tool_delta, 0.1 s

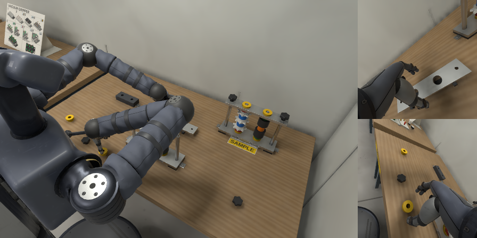R -307 779 654, 0 100 0, -25 0 97, 73, tips 15 3 124, 24 91 125, 7 91 125, -10 40 66, -21 39 59. L 0 776 863, 0 100 0, -51 0 -86, 86, tips 15 4 124, 24 -98 126, 6 -97 126, -10 -40 66, -21 -39 60. Camera 849, 3 69 73, 100 -4 0

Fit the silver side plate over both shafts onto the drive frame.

R500500500500500500499t500501500i500500500m500500500r500500499l501500500 L500500500500500500501t500500500i500500500m500500500r500500500l500500500
